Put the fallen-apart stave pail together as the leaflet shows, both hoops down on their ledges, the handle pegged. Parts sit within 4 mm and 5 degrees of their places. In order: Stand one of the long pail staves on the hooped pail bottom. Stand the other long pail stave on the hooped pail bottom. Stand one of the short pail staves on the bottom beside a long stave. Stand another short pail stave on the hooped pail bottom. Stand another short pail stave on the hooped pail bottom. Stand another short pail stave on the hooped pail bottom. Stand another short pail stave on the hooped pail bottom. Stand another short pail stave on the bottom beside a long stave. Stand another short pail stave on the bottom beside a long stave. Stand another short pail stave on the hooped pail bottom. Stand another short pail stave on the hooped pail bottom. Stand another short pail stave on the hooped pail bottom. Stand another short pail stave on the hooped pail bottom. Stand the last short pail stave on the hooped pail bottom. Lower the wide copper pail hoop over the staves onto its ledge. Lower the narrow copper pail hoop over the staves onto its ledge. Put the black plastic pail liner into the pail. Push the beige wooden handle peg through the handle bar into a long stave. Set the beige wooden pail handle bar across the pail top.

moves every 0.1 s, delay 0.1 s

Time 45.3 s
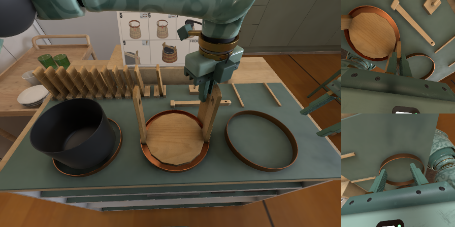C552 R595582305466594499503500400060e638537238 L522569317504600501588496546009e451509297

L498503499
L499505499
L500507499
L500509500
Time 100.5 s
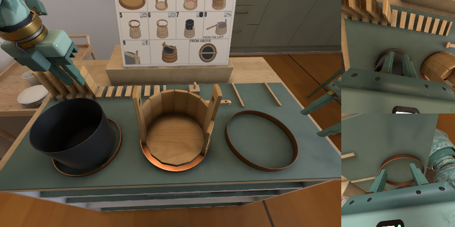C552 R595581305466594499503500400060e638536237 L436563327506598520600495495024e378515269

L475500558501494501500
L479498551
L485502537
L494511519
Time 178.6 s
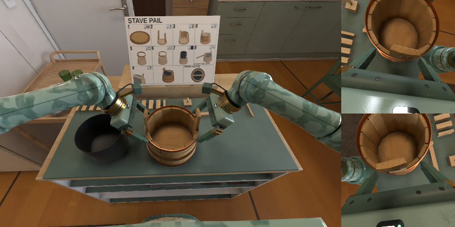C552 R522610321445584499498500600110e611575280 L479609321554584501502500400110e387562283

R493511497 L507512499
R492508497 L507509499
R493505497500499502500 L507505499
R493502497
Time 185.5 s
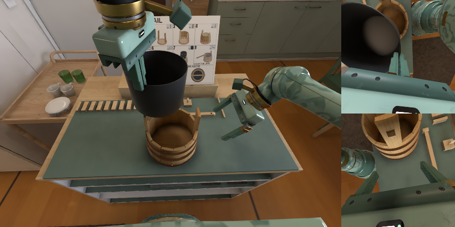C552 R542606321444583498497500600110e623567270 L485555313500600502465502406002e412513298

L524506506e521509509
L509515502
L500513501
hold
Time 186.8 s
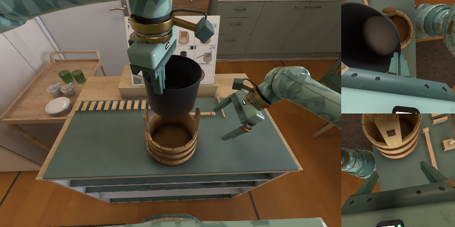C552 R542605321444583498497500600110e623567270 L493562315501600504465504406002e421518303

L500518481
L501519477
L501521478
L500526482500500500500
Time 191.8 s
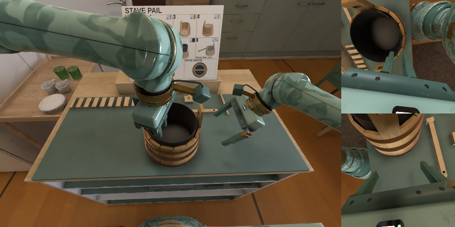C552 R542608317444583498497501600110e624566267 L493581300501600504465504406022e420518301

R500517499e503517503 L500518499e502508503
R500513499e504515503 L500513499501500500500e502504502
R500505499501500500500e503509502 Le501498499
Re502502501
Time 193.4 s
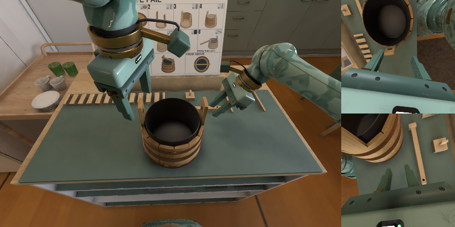C552 R537599331450587498497501600034e614565282 L482560304500600506465506407070e410503291

R482499558501501493500 L495508559499492487500
R482500557501501493500 L500514561499492486500
R484503551502501493500 L505519560499492486500
R487506542502500494500 L508522560499491486500
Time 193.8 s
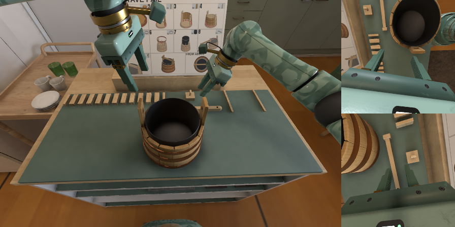C552 R529598355459591497497502600034e593561298 L479561327517599505476508403070e405514294

R491512526501500496500 L510527558498491486500
R495515513501501497500 L512530555498492486500
R499511504 L514535546498492487500
L517540535497492487500
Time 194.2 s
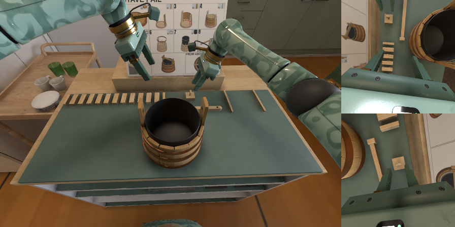C552 R525603367465594498497502600034e578558305 L484574354537593503491507401070e412529300

R500500499501500500500 L519543515497493487500
L521545496497494488500e496533497
L521547481498495491500
L521548475498497493500
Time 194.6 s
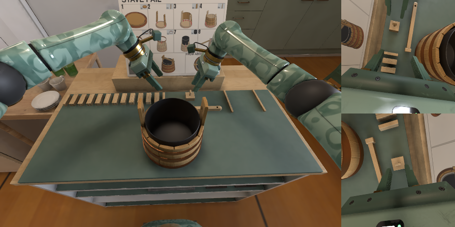C552 R525604367466594498497501600034e578559305 L491592359552585502501502400070e416544302

L517541480499498495500
L511531490
L505516496500500499500
L502505498
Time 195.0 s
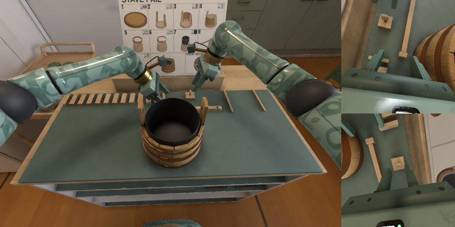C552 R525604367466594498497501600034e578559305 L497608352557582502503500400070e415555300

hold
hold
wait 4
R496506499 L502506500
R494513499 L504513501
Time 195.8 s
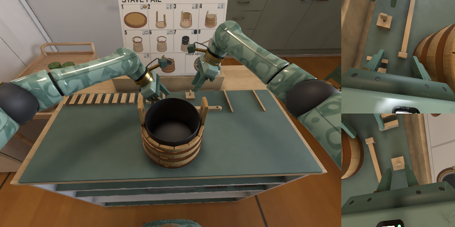C552 R524604368466594499497501600034e578559305 L498608352557582502503500400070e415556300

R495516499 L505517501
R497514499 L504516501
R499510499 L503512499
R499506499 L501508499
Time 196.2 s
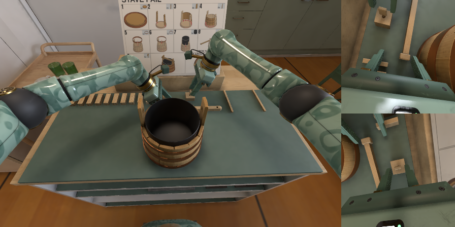C552 R523610367466594498497501600034e576562304 L499614353557582502503500400070e418560300

R499504500 L500505499
L501502500
L501500500
hold
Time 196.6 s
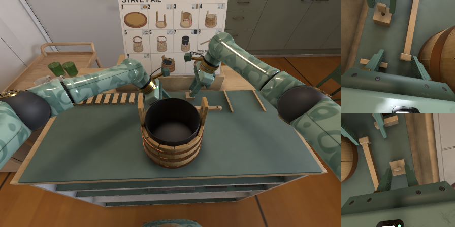C552 R522612367466594498497501600034e575563304 L500617353557582502503500400070e419561300

R500500499500500500466 L500499499500500499460
R500500499 L500499499500500499460
L500500500500500500460
L500500500500500500462
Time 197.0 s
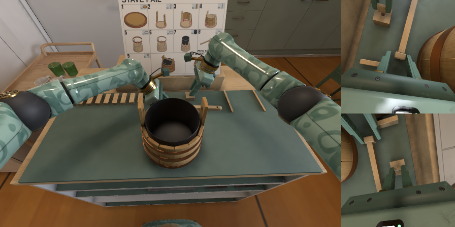C552 R522612367466594498497501600017e575563304 L500617353558582502503500400030e419562300

hold
L500499499
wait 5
L500498499
hold
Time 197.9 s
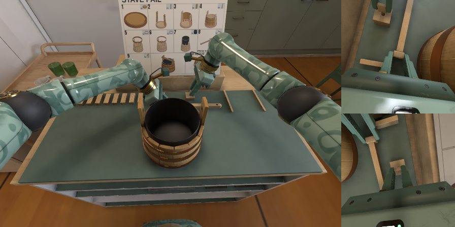C552 R522612367465594498497501600017e575563304 L500617353558582502503500400027e419562300

hold
hold
R500496499 L500496500
R500491499 L499492500
R500485500 L497486499e495489501
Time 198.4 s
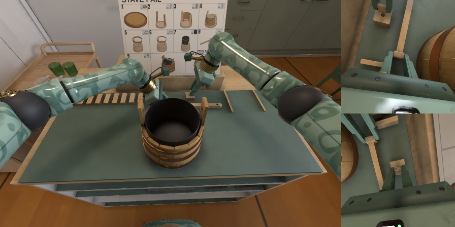C552 R522611367466594498497501600017e575563304 L500616353558582502503500400027e419561300

R500481500 L494483499
R500478499 L488481499
R499477497 L480481498
R497471487 L470479497
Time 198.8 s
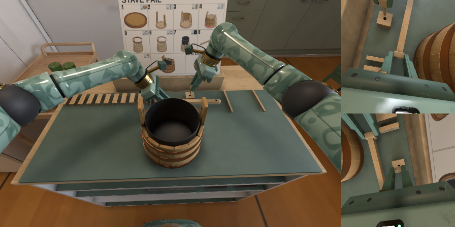C552 R522605368466594499497500600017e576559305 L497610353558582502503500400027e415557300

R496466474 L463478496
R494459463500500500500 L456478494
R493453457 L450480492
R492450455 L447482492
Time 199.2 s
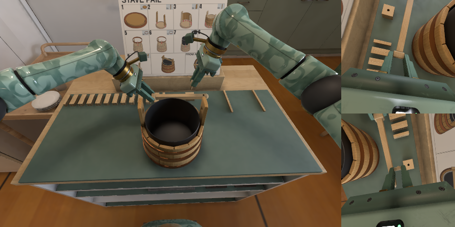C552 R520588356466594500498499600017e584555304 L479601351558582502503500400027e403553295

R492450454 L446483491e466488479
R493451455 L447483491
R493454457 L447483490
R494462465 L448483488
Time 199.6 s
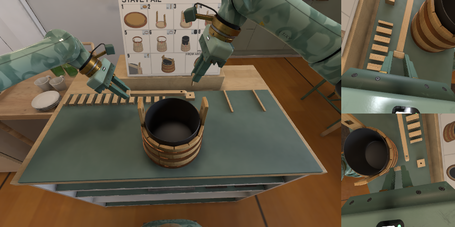C552 R517568338466594500498499600017e593543302 L457593348558581502503500400027e388548286

R496472474 L448483486
R498485486 L450483481
L453483477
L456484471
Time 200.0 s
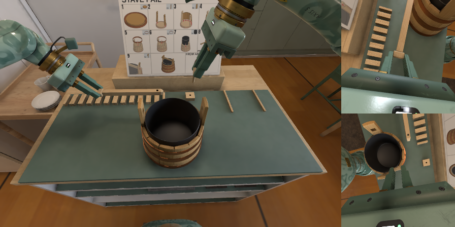C552 R516558329466594499497500600017e595535301 L438587342558581502503500400027e377545275

L460484465
L466485458
R500499499 L473486454
L480488454
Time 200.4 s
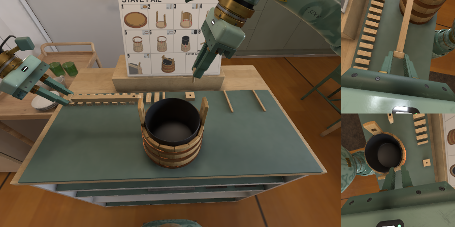C552 R516558329466594498497501600017e595535301 L420580326558582503503501400027e367542258

L487489459499501500500
L500493472
L511496486
L510499496
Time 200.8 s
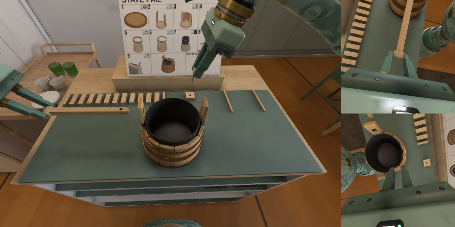C552 R516558329466594498497501600017e595534301 L417576312557582502503500400027e362540243

L504499499
hold
hold
R495502495500498500500 L501500500
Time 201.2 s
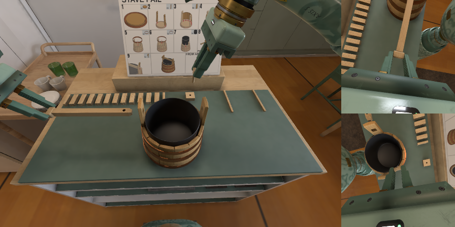C552 R516558329466594498497501600017e595534301 L419576311558582501502500400027e362540243

R488505490500495500500 L502500500
R477510481500491500500 L502500500501499500500
R467514474500487500500 L502500499
R461517468500485500500 L502500499
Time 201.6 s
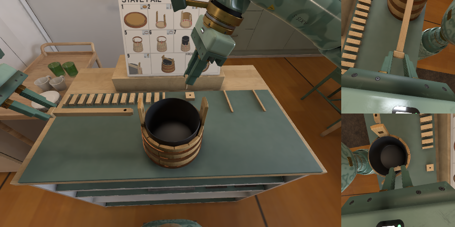C552 R509561323466594495488501599017e592536302 L419576311557582502503501400027e362540243

R459518467500484501500 L502499500
R462516469500486501500 L502499500
R469513475500489501500 L502500500500499500500
R476510485500493501500 L503500500
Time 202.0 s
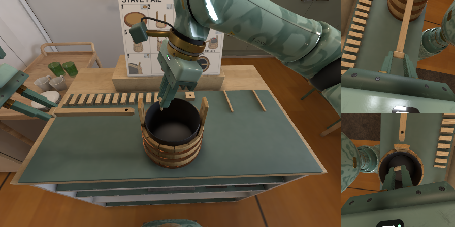C552 R492568310468594488467500594017e580540307 L420576311557582503504501400027e362540242

R481508494 L503499500
R486505499 L505499500
R491502500 L506499500
R496500500 L508499499
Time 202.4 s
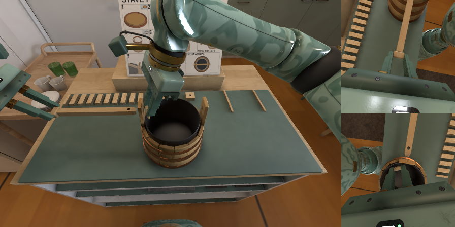C552 R485571308468594487463501593017e572543308 L422577311557582503504501400027e362540243

L509499499
R500500499 L509500500
L508500500
L506499499
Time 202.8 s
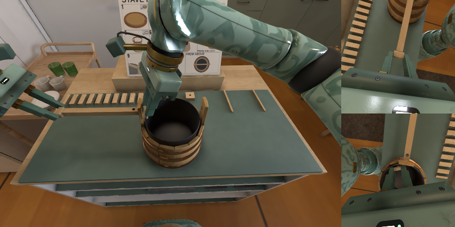C552 R484571308467594487463500593017e571543309 L425577311557582503504501400027e363540244

hold
hold
hold
L505500500e500495502
L512500499e501497504
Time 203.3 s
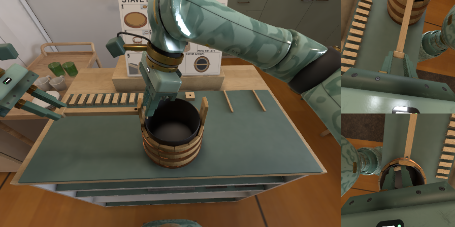C552 R484571308467594487463500593017e571543309 L426576311557582503505501400027e363540245

L521499500501500500500
L527500500
L529499500
L526499500
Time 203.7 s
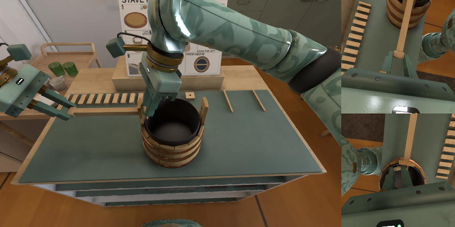C552 R484572308468594487463500593017e571543309 L434577312557582504505501400027e364540249

L518499500
L510499500500500499500
L504500499
L502500499
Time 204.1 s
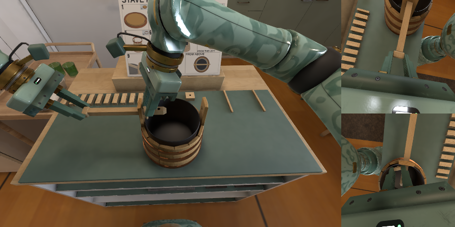C552 R484572308467594487463500593017e571543309 L442577312557582504505501400027e365540254

hold
hold
L507500500
L515500501
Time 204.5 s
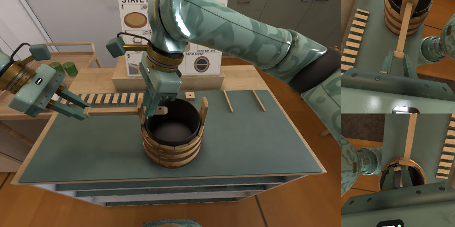C552 R484572308467594487463500593017e571543309 L442577312558582504505501400027e365540254

L526500501
L534499500
L536499500
L533499501e512497524
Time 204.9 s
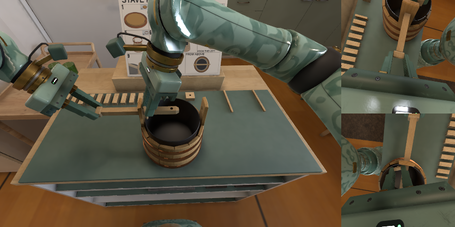C552 R484572308468594487463500593017e571543309 L452577312558582504505501400027e368541261

L523500500
L514499500
hold
hold
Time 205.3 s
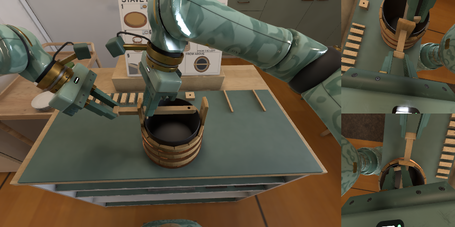C552 R484571308467594487463500593017e571543309 L463577312558582504505501400027e372540268

L500500499
hold
hold
L501499500
L503499500
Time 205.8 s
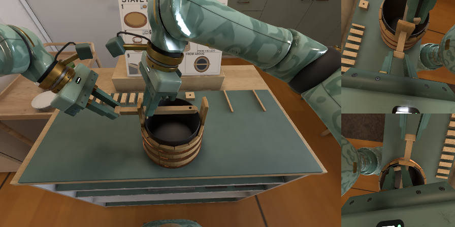C552 R484571308467594487463500593017e571543309 L463577312558582504505501400027e372540269

L505500499
L507500499
L508500499
L509499500
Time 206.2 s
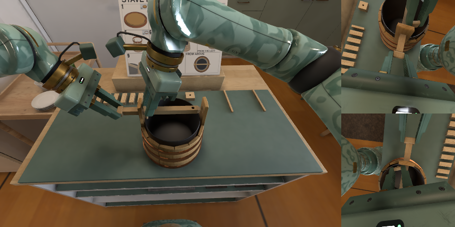C552 R484571308468594487463500593017e571543309 L465577312558582504505501400027e373540270

L512499500
L516500500
L517500500
L517500500
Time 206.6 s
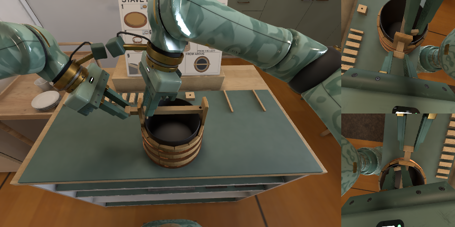C552 R484571308468594487463500593017e571543309 L471577312558582504505501400027e376540274

L513500500
L508500500
L504499499
hold
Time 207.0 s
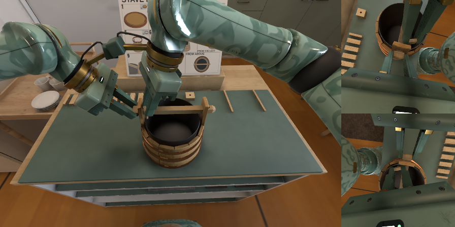C552 R484571308468594487463500593017e571543309 L475577313558582504505501400027e379540278

hold
R502497500
R504494500500500499500
R507484500e504490499
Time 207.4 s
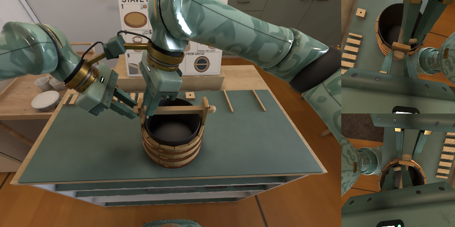C552 R485571308468594487463500593017e571542309 L476577312558582504505501400027e379540278

R510473500500501500500e506483499 L500500500
R515466500500503500500
R522466501500506499500
R532467503500508499500
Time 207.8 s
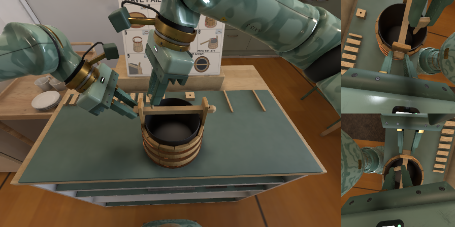C552 R489561308468594488465500594017e574536308 L476577313558582504505501400027e379540278

R541471504500509500500
R549484506500509500500
R554498506500510500500
R555511506499510500500e549514477
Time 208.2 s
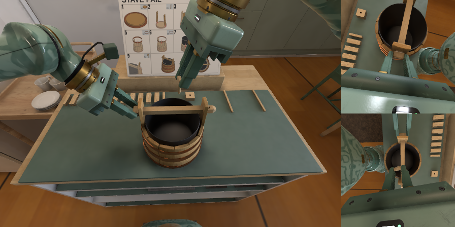C552 R508550311466594493479500598017e589527303 L475577313558582504505501400027e379540278

R552520506499510499500e544520476
R542524505499509499500
R530524504500507499500
R512521502500505500500
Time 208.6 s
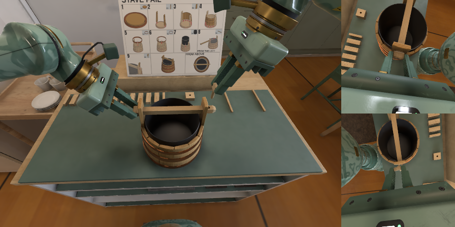C552 R527558313465594497493500600017e608534293 L475577313558582504505501400027e379540278

R499516501500504500500
R495509500
hold
hold
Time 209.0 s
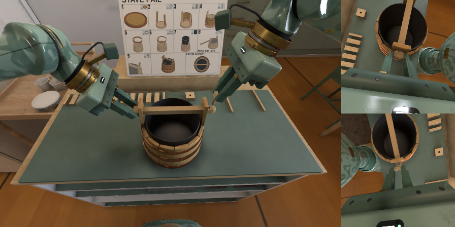C552 R528564313465594499497500600017e611539291 L476577313558582504505501400027e379540278

hold
R496502500500500501500
R493504501500500502500
R495505500
R498505500
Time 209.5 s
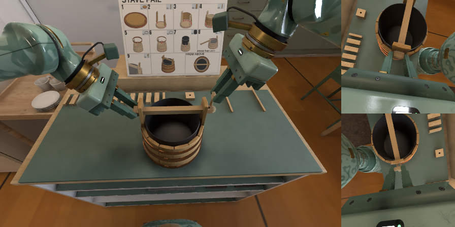C552 R527565314464593499497500600017e610540291 L475577313558582504505501400027e379540278

R500505500
R500504499
R500504499
R500504499
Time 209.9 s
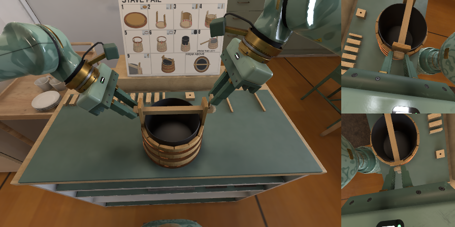C552 R526567314464593499497500600017e610541291 L475577313558582504505501400027e379540278

R500503500
hold
hold
hold
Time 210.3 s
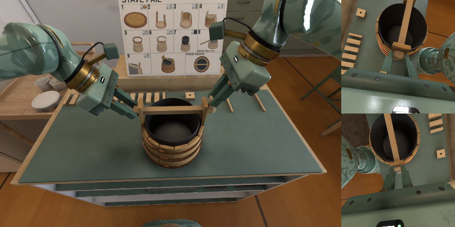C552 R526569314464593499497500600017e610542291 L475577313558582504505501400027e379540278

R500504499
R500508499
R500511499
R500510500
R500508499
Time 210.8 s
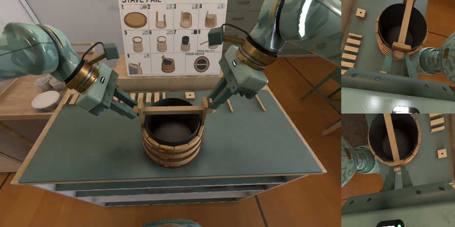C552 R526572314464593499497500600017e610544291 L475577313558582504505501400027e379540278

R500504500
hold
R500500499
R500500499
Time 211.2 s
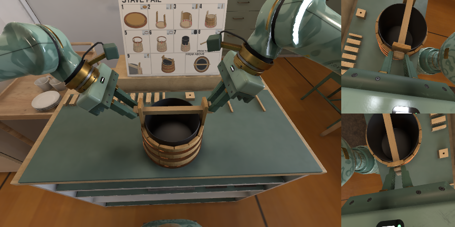C552 R526574314464593499497500600017e610546291 L475577313558582504505501400027e379540278

hold
R500500500500500500517 L500500499499500500515
hold
hold
